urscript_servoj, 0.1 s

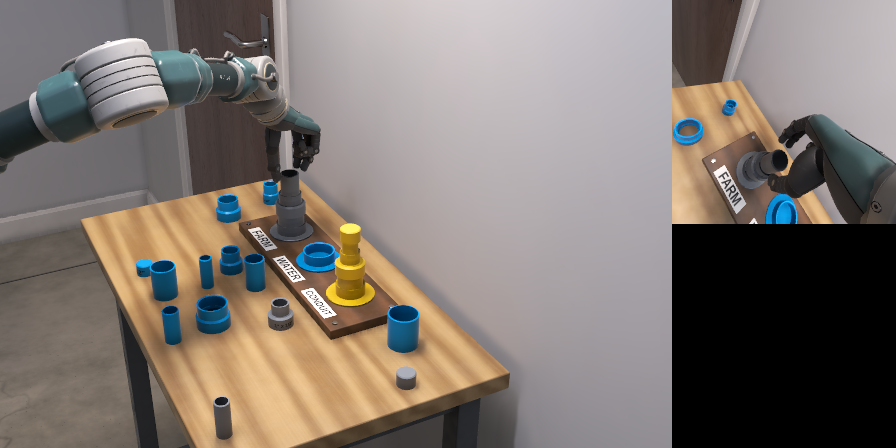R joints -57 141 45 84 105 -37 23, 670 -195 147, -1 1 -100, 97 26 -1, 50, tips 15 14 125, 23 79 126, 7 79 126, -10 40 66, -21 39 60. Torso joints 576. Base. Camera -140 -1386 796, 54 70 -47, 79 -61 -1
servoj([-0.9910, 2.4530, 0.7770, 1.4597, 1.8363, -0.6525, 0.3941])
rq_move(123)
set_thumb([0.015, 0.014, 0.125])
set_index([0.023, 0.079, 0.126])
set_middle([0.007, 0.079, 0.126])
set_ring([-0.010, 0.040, 0.066])
set_little([-0.021, 0.039, 0.060])
set_torso([0.576])
set_base([0.000, 0.000, 0.0000])

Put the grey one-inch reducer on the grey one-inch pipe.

servoj([-0.9212, 2.3745, 0.7730, 1.5133, 1.8458, -0.7025, 0.3529])
rq_move(120)
set_middle([0.007, 0.080, 0.126])
set_ring([-0.010, 0.040, 0.065])
set_little([-0.022, 0.039, 0.059])
set_base([0.000, 0.000, -0.0001])
